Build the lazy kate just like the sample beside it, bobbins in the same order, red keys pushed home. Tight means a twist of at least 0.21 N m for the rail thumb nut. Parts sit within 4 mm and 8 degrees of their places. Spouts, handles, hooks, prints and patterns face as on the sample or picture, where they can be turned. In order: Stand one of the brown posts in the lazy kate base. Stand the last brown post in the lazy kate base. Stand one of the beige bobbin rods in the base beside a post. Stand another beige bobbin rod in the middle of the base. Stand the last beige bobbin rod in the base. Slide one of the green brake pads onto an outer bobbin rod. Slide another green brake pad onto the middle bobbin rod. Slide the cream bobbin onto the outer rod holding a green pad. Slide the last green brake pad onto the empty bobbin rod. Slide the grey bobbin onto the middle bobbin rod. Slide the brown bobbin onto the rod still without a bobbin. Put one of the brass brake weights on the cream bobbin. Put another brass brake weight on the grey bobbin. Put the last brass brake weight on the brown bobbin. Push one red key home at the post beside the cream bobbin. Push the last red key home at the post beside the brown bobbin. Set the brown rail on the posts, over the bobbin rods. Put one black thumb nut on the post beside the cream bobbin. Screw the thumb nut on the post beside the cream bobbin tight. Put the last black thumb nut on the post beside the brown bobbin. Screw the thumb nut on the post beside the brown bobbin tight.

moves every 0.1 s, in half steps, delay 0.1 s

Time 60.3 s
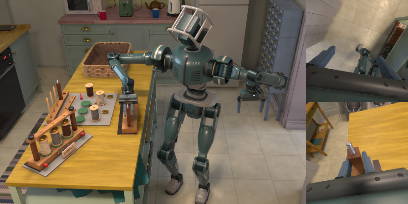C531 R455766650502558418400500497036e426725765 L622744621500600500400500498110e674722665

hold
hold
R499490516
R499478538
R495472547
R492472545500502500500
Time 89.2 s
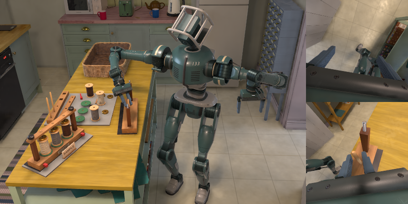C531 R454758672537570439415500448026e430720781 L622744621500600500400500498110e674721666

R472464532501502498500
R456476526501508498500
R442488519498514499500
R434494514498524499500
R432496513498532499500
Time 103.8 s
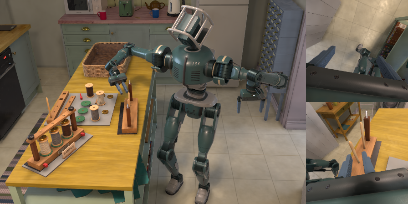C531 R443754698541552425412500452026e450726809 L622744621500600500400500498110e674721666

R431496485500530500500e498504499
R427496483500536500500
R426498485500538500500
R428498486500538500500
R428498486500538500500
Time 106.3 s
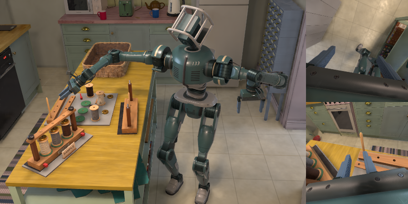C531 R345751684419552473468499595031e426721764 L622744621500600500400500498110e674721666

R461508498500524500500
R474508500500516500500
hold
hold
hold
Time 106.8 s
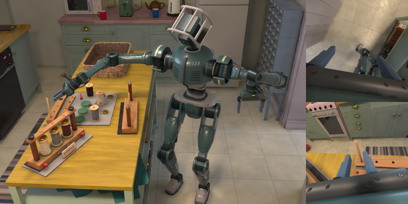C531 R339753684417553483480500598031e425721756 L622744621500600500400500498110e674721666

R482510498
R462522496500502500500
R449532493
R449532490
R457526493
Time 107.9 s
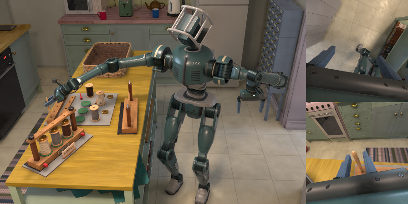C531 R325761681417553484481500598031e426725741 L622744621500600500400500498110e674721666

hold
R500500500
hold
hold
hold
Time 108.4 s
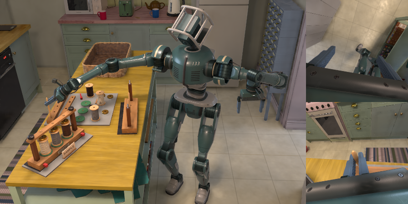C531 R325761681417553484481500598009e426725741 L622744621500600500400500498110e674721666

hold
hold
R500476500
R502454501
R506450502
R511460502500498500500
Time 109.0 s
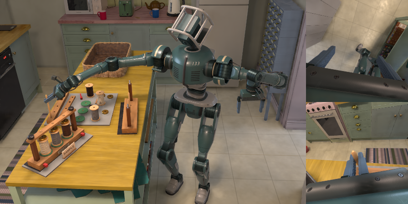C531 R325755682417553484481500598008e425723742 L622744621500600500400500498110e674721666

R531472508500492500500
R553482514500486500500
R564488516500478500500
R566492512500470500500
R564494511500464500500
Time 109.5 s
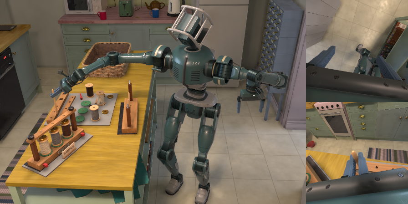C531 R337748684419552473468499595008e425721758 L622744621500600500400500498110e674721666

R563494510500462500500
R563494510498464499500
R563494510498464499500
R564494511501462498500
R563494513501462498500
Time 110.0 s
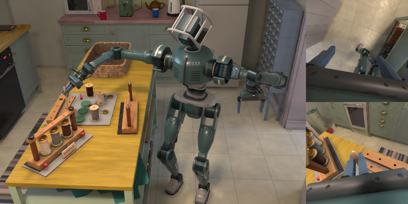C531 R355746688433552447438499578008e430720779 L622744621500600500400500498110e674721666

R563494513500462500500
R564494511500462500500
R564494511498464499500e524502544
R565494514498464499500e524506540
R565494514500464500500e522506536
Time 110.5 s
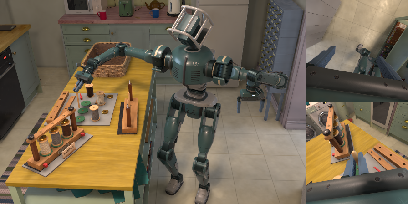C531 R372745691455552428415500552008e437719793 L622744621500600500400500498110e674721666

R565494514500464500500e522504529
R565494514500462500500e522508524
R567496515500462500500e519512522
R566494517500464500500
R566494517500464500500
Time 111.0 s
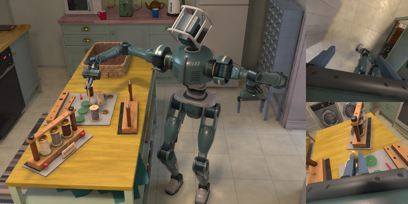C531 R393743696485552416401499517008e444722803 L622744621500600500400500498110e674721666

R566496517500464500500
R566496517500462500500
R566496517500462500500
R566496517501464498500
R566496520501464498500
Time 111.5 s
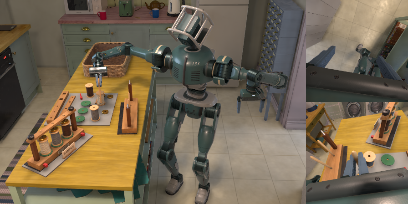C531 R409742700512552416401499485008e447724806 L622744621500600500400500498110e674721666

R566498520500464500500
R566500520500464500500e503510502
R566500520500464500500e503512502
R566500520500464500500
R564502519500464500500
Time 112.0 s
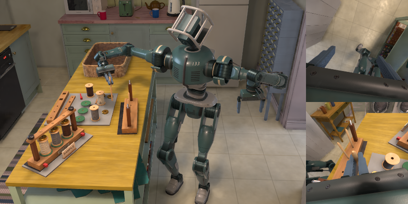C531 R428741706540553425412499453008e449726808 L622744621500600500400500498110e674721666

R564506519501464498500
R566508520501462498500
R564510516500464500500
R563514513500464500500
R557518509500466500500
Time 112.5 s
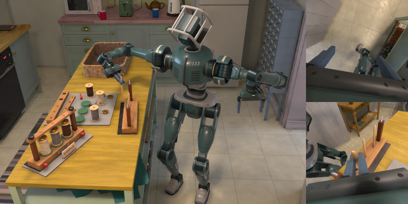C531 R448744711565553445436500423008e448726806 L622744621500600500400500498110e674721666

R547520505500470500500
R538520501501476498500
R527514496501484498500
R512508496500492500500
R503502499
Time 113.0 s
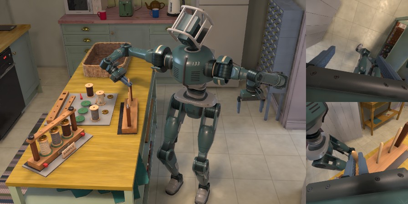C531 R457748711575552459452500412008e444724803 L622744621500600500400500498110e674721666

hold
hold
hold
R498504499
R498510499
R498512499e499508497
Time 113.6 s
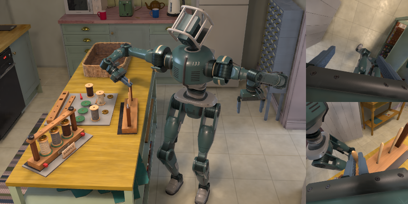C531 R457749711575552459452500412008e444724803 L622744621500600500400500498110e674721666

R498510499
R498510499
R500512500
R500510500
R500510500
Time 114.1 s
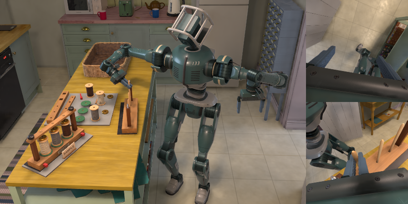C531 R456752711575552459452500412008e444725803 L622744621500600500400500498110e674721666

R500510500
R500510500
R500510500
R500512500
R500512500
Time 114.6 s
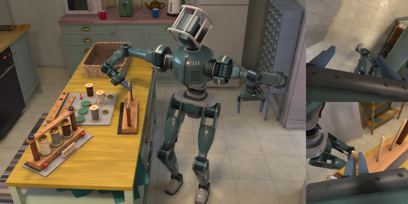C531 R456754711575552459452500412008e444725803 L622744621500600500400500498110e674721666

R500510500
R500510500
R500512500
R500512500
R500510500
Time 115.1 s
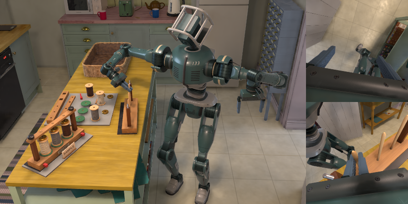C531 R456758711575552459452500412008e444725803 L622744621500600500400500498110e674721666

R500510500
R500510500
R500510500
R500510500
hold
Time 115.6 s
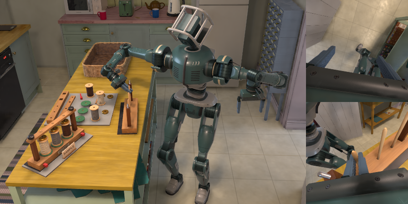C531 R456761711575553459452500412008e444725803 L622744621500600500400500498110e674721666

hold
hold
hold
hold
hold
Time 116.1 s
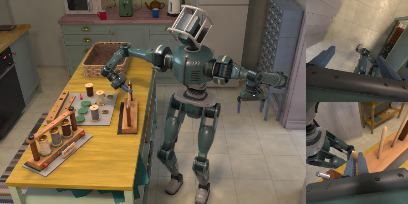C531 R456761711575552459452500412008e444725803 L622744621500600500400500498110e674721666

hold
R500502500500500500517
hold
hold
hold
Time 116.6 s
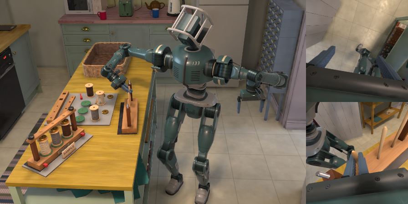C531 R456761711575552459452500412008e444725803 L623744621500600500400500498110e674721666

hold
R500502500
hold
hold
R496498502
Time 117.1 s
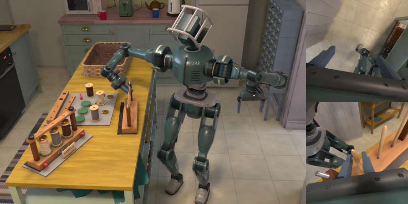C531 R456762711575552459452500412025e444725803 L622744621500600500400500498110e674721666

R481486511
R463474519
R457470522
R458474520
R460488507500506500500
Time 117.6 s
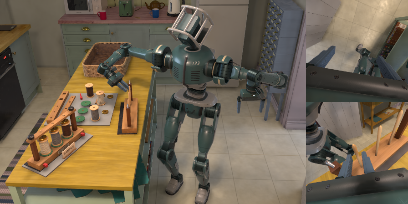C531 R450757715575553459452500412025e444725803 L622744621500600500400500498110e674721666

R461502491501514503500
R454512479504520505500
R446518474504524505500e491502489
R452520478504522505500e496508495
R464518486502518504500e496502495
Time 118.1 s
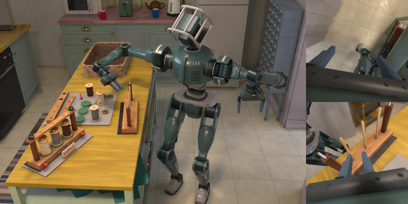C531 R437757712567555450440500420025e443724801 L623744621500600500400500498110e674721666

R481510492501510503500
hold
hold
hold
B499500500
B491496500
